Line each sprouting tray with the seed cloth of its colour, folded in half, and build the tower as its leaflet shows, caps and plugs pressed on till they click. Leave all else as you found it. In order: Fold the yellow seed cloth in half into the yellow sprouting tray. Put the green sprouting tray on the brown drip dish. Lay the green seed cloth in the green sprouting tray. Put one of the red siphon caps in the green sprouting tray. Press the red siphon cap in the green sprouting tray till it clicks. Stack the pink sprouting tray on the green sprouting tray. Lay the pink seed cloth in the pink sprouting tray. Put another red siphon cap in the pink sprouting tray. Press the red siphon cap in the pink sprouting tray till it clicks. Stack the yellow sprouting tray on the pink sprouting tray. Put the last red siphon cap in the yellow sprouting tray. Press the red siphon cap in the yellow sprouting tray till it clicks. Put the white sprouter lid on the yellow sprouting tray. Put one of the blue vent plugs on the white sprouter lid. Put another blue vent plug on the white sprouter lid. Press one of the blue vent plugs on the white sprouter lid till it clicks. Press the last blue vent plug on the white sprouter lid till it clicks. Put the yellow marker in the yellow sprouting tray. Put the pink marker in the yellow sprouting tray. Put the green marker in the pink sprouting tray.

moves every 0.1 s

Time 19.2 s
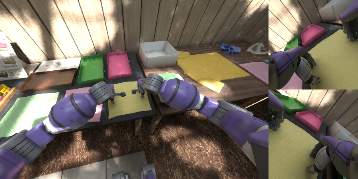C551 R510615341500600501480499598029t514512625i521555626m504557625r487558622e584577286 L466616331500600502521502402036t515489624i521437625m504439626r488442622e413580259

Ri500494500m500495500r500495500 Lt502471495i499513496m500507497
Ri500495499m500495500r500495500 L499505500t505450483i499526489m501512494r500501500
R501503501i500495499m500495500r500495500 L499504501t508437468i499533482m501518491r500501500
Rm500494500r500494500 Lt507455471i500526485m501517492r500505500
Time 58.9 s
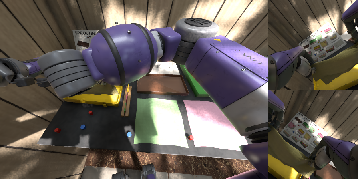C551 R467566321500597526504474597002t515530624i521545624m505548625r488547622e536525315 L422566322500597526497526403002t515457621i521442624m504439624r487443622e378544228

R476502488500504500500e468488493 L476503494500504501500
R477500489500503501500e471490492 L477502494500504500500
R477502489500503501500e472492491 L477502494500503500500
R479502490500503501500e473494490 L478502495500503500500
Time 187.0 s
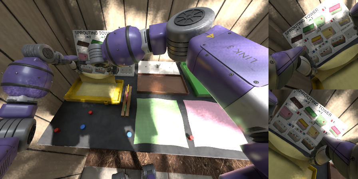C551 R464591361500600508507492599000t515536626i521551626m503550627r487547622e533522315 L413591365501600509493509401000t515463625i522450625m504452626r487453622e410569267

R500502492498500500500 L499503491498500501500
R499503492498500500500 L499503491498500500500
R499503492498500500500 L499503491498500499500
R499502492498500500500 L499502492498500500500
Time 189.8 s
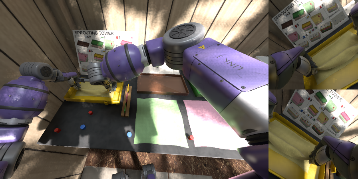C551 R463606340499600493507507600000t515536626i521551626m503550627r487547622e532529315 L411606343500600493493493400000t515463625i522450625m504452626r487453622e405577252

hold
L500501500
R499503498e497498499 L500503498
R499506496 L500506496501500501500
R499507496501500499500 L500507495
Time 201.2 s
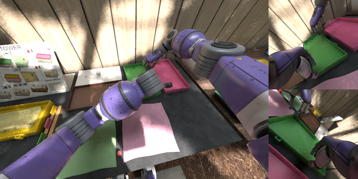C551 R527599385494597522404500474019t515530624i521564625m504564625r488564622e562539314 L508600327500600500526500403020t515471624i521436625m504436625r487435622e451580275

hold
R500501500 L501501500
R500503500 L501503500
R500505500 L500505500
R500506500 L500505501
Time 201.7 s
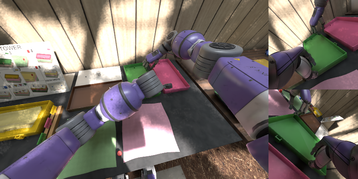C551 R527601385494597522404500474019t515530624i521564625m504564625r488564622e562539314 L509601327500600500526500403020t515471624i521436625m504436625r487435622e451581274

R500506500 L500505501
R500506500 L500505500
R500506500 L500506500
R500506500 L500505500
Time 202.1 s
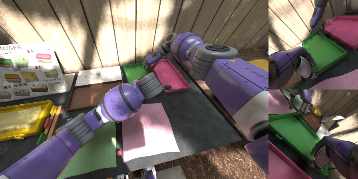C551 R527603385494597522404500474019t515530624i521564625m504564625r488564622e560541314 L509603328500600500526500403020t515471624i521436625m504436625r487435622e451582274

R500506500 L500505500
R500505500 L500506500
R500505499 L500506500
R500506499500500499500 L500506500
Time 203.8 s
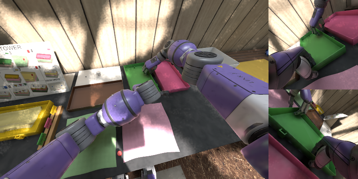C551 R527612384495597522403500475019t515530624i521564625m504564625r488564622e554546314 L509612328500600500526500403020t515471624i521436625m504436625r487435622e450584271

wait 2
Rt500504500i500495500m500495500r500495500 Lt500495500i500504500m500504500r500506500
Re491501501
Rt500504500i500495500m500494500r500494500 Lt500495500i500504500m500504500r500506500
Rt500504500i500495500m500494500r500494500 Lt500495500i500504500m500505500r500506500
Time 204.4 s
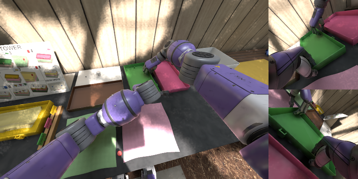C551 R527612384495597522403500475010t515534624i521559625m504558626r488559622e552546314 L509612328500600500526500403011t516466624i521440625m504440625r487441622e451584271

Rt500504500i500495500m500494500r500495500 Lt500496500i500504500r500506500
Rt500504500i500495500m500494500r500494500 Lt499495500i500504500m500505500r500506500
Rt500504500i500494500m500495500r500495500 Lt499500500i500505500m500505500r500505500
Rt500504500m500499499 Li500505500m500505500
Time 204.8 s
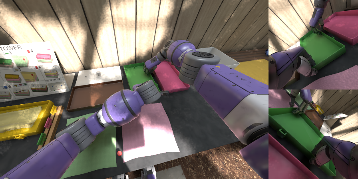C551 R527612384495597522403500475001t515537625i521553626m504553626r487553622e552546314 L509612328500600500526500403004t515464625i521445625m504446625r487448622e450584271

R501500500t500505498i500497498m500497498r500498499 Lt500501499i500505500m500505500
Rt502518492i499491495m501494496r501496498 Lt501491497i500503498m500501499r500502499
R501500500500500500500t503530485i498484491m501490495r501494497 Lt502477492i499508496m500503498r501504498
Rt504533483i498482491m501489495 Lt504466485i499514492m501506495r501506497
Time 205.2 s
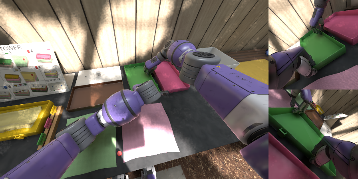C551 R527612384495597522403500474000t516539624i523551624m504552625r488552622e552546314 L509612328500600500526500403000t515462624i521449624m504448625r487448622e450584270

Rt504532484 Lt505466483i499516492m501508495
Rt504532483i496484492 Lm501509495r501507497
Lt504467483m500508496
Li500516492
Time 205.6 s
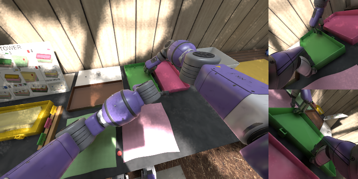C551 R527612384495597522403500474000t516539624i523551625m504551625r487551622e552546314 L509612328500600500526500403000t514461624i518449624m505448624r487448622e450584270

hold
hold
hold
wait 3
R499498500 L500497501
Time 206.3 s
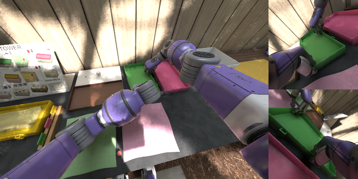C551 R527612384495597522403500474000t516539624i524551624m504551625r487551622e552546314 L509612328500600500526500403000t515461624i523449624m504448624r487449622e450584270

R500495501 L500495501r502508496
R500494501e504496502 L500494500
R500493501e508495501 L500493500
R500489501e517492500 L500489500
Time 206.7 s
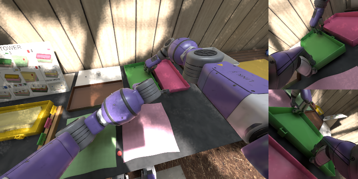C551 R527609385495597522403500474000t516539624i524551625m504552625r487552622e554544314 L509609328500600500526500403000t515461624i523449624m504448624r488448622e450584271

R500484501e521490500 L501485500
R501482500i496483492r501494497e519489500 L501483500e501492509
R501481500 L500481500e498488512
R500482500 L500483500e496486513
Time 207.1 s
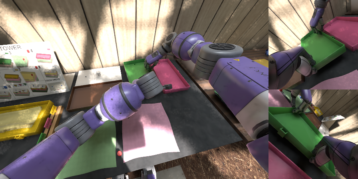C551 R527602385495597522403501474000t516540624i521551625m504552625r487552622e562540314 L509602328500600500526500403000t515461624i523449624m504448624r488448622e450580275

R500484500 L500485500e498489510
R500489501 L500490500e500494505
L500496499
hold
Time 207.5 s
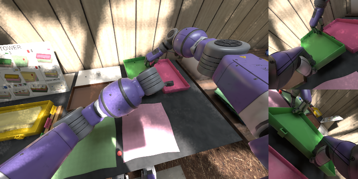C551 R527598385495597522403500474000t515540624i520551625m504552626r487552622e564537314 L509598328500600500526500403000t515461624i523449624m504448624r488448622e450577277

R500500500
hold
L500500500
R499500500500502500500 L498500499
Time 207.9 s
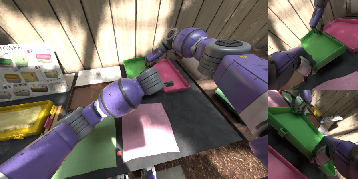C551 R527598385495597522403500474000t515540624i520551625m504552626r487552622e564537314 L509598328500600500526500403000t515461624i523449624m504448624r488448622e450577277

R495498494500505501500 L485498496500504501500
R490496486500509501500 L472497492500509501500
R487495482501512501500 L464496490500511501500e452495495
R485495481501513502500 L462495490500512502500e449488495
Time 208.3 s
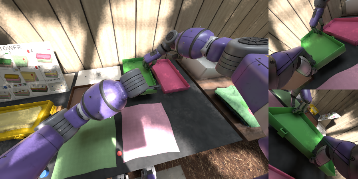C551 R523597379497597523401500487000t515540623i520552625m504552626r487552622e577534311 L497596325499600501513501401000t515461624i523449624m504448624r488448622e437577275

R485495480501513502500 L462495491500512502500e452490490
R485495481501513502500 L464495492500511501500e456493484
R485496481500513502500 L464496493500511501500e459493482
R484495481500512501500e510482495 L464496494500511502500e460491480
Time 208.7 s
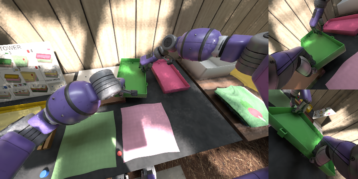C551 R516595370499597523400498505000t515540623i520551625m504552626r487552622e586529306 L481594321497600501495501400000t515461624i523449624m504448624r488448622e418573269

R484497481501512501500e505478497 L464497496500512501500
R484498482501513501500e501477499 L464498498500512501500e465492473
R485500482500514500500e496477501 L465500499500512501500e469494473
R485500482500513500500t505531484i500484492r501493496e493479502 L466501500500512500500t505467483r501509495
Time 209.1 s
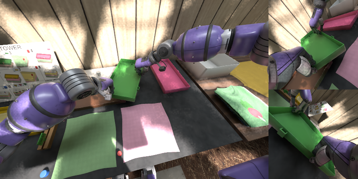C551 R510595363503597524402497521000t515540623i520551625m504552626r487552622e586520306 L468594320497600502478501402000t515461624i523449624m504448624r488448622e403569259

R484499482500513500500e493485501 L465500502500512500500
R483500481500513500500 L466500502500512500500
R482500482500513500500 L467500503500512500500
R482499482500513501500e497514503 L467500504500512500500
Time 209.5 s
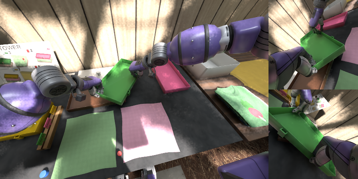C551 R502595354507597523409497541000t515540624i517551624m504552625r487552621e583516307 L452594321497600503458501409000t516461624i523449624m504448624r487449622e391563248

R482499482500514501500 L467500505500512500500
R482499483500514500500 L469499505500512500500
R480500483500513500500 L470500505500511501500
R480500482500513500500 L469500506500511501500
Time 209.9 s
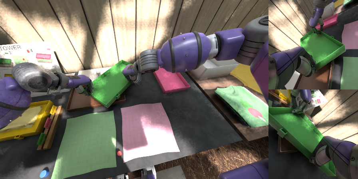C551 R494595346511597521418497557000t515540624i517551624m504552625r487552621e579522310 L439594323498600503442501418000t516461624i523449624m504448624r487449622e386557242

R480499482501513500500 L471500506500512500500
R479499482501514500500 L471500507500512500500
R479499482500514500500t504531484e472504509 L472500507500512500500
R478499483500513500500e468502509 L473500508500512501500
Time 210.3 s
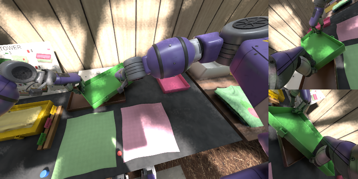C551 R485595338515597519431497572000t516540624i517551624m504552626r487552621e569525313 L426594326499600503428501431000t516461624i523449624m504448624r487449622e384554241

R478500483500513500500e467502508 L474500508500512501500
R478500483500513500500e466504506 L475500508500512500500
R478499484501513500500e465504504 L476499509501511500500
R478501484500513500500t502531484i503483492r501494497e462507502 L477501509501511501500
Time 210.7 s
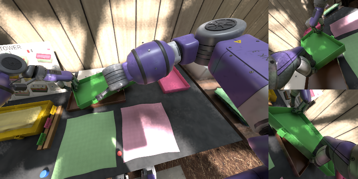C551 R475595330518597516446497584000t516540624i517551624m504552626r487552621e554527316 L416594330499600504416501445000t516461624i523449624m504448624r487449622e386554245

R479502485500512500500e466506501 L479502509500511501500
R480503487500511500500 L481503509500511500500t504467483r502510495
R481505488500511500500 L483505509500510500500
R480505488500512500500 L484505510500510501500
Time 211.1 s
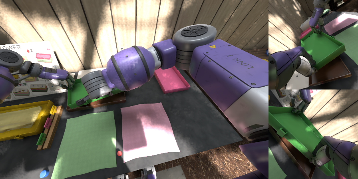C551 R467596325521597512460497592000t516540624i518551624m504552626r487552621e539530316 L408595334500600504408502460000t516461624i523449624m504448624r487449622e389553252

R480505488501512500500 L484505510500510501500
R480505488501511500500 L485505510500510501500
R480505489500510500500 L485505510500510500500
R480504490500510500500 L486505510501509500500
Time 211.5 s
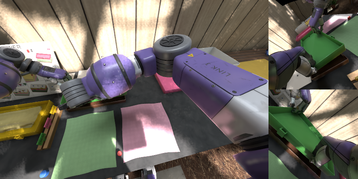C551 R458598320522597509475497597000t516540624i518551624m504552626r487552621e526534313 L401598338501600503403502475000t516461624i523449624m504448624r487449622e395551263

R487503493500507500500 L491503507501506501500
R495501497 L497501502500502501500
hold
hold
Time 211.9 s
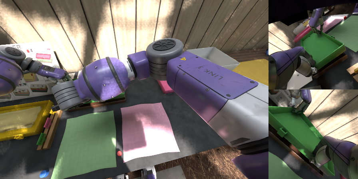C551 R456599318523597508479497598000t516540624i518551624m504552626r487552621e521536311 L400598339500600504402501479000t516461624i523449624m504448624r487449622e398549268

Rt501531484i502484492m501489494
R500501500501501500500e501506499 L500502500
R500503500e501508499 L500504500501500499500
R500505500501501499500i502483492m499488493e499510498 L501506501
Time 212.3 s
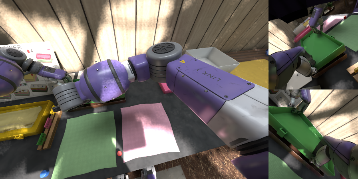C551 R456600319523597509479496598000t515539624i518551624m506552626r487552621e521538311 L400600339501600504402502479000t516461624i523449624m504448624r487449622e398549268

R500505500501501499500e499509498 L501506501501500499500
R500504499e500508498 L500505501i497517491m500507496r502511494
R501504499501501500500t501531484i500485493m502491495e499509498 L500505500501499499500
R501505499501501499500e499509498 L501505500501499499500
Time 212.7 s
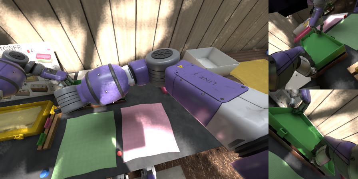C551 R456602318524597509480495598000t515539624i525551625m504552626r487552621e521542310 L400602339502600505402503479000t515461624i519449624m504448624r486449622e399550268

R501505499501501499500i498489495m502491495e499508498 L500505500501500499500t504467483i500514494r504512494
R500503499i494496498m500489494e500508498 L500504501i501513494m501508496
R500502500i495494498e501509498 L500503501501499500500
R500502500i498487494m501489494r502493497e501508498 L499502500r501509495
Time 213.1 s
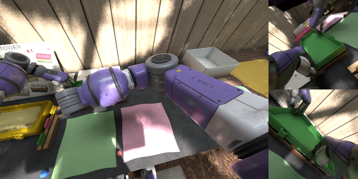C551 R456604318524596510480495598000t513540623i522552625m501552626r487553621e521546309 L400604340502600506402504480000t515461624i519449624m504448624r489449622e399551268

R500502500i498486494m503491495e501508498 L499501500
R501502500e502509498 L499502500
R501502500e502509498 L500502500
R501502500t504530485i499485493m503489494e501508498 L500502500
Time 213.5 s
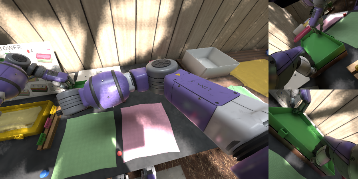C551 R456605318524596510480495598000t513540623i520552625m502553626r487553622e522550308 L400605340502600506402504480000t515460624i519448624m504448625r488448622e399552268

R500502500e501508498 L499502500
R500502500i501484492e501508497 L499502500
R500502500i503481490m500488493r501493497e501508497 L500502501
L500502501
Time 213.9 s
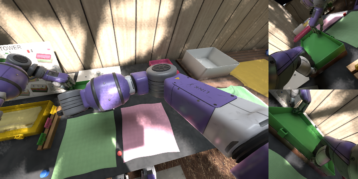C551 R456606318525596510480495598000t514540623i518552625m504552625r488553621e522553307 L400606340502600506402504480000t515460624i519448624m504448625r488448622e400552268

R501502500i502483492 L500502500
R500499500t504531484i500486494m503491496 L500500500
R500498500
Ri502483492
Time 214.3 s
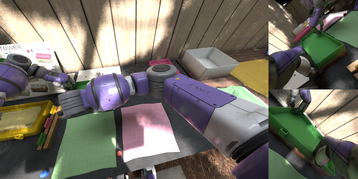C551 R456606318525596510480495598000t514540623i517552625m504552626r487553621e523553307 L400606340502600506402504480000t515460624i519448624m504448625r488448621e399552268

Ri503482491m501489494
hold
Ri501484492 Lt502468483i500514493r501509495
R501500500i500486493m502491495r501494497
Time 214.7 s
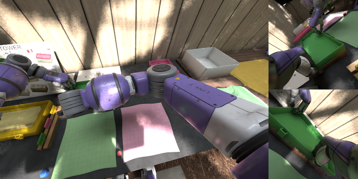C551 R456606318525596510480495598000t514540624i520551625m502552625r488553621e523553307 L400606340502600506402504480000t515460624i518448624m504448625r488448621e399552268

R501501499
R500501499 L500500500
Ri503482491
hold
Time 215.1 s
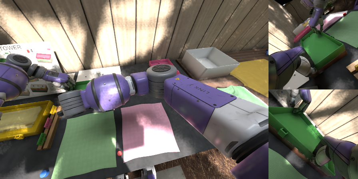C551 R456606318525596510480495598000t514540623i518552624m502552625r488553621e523554307 L400606339502600506402504480000t515460624i517448624m504448625r489448621e399552268

hold
Ri501484493
R501500499500500500500t502525488i500487494m502492496r501496498 L500500500500500500500t502474488i502512495m501507496r500507496
Rt501510496i501495498m501497498r500498499 Lt500490497i501504499m500503499r500503499
Rt500499500i501500500m500501500r500501500 Lt500501500i500499500m500499500r500499500
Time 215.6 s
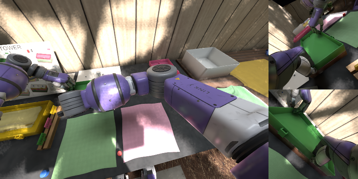C551 R456606318524596510480495598000t514540623i518552625m503553626r488553621e523554307 L400606339502600506402504480000t515461624i518448624m504448625r488448621e399552268

Rt500499500i501501500r500501500 Lt500501500
R500501500t500498500i500501500m499502500r500502500 Lt500501500i499498500m500498500r500498500
Rt500498500i500502500r500502500 Lt500502500i499498500m500498500r500498500
R500500500t500495500i500505500m500506500r500506500 Lt500505500i499495500m500493500r501494500
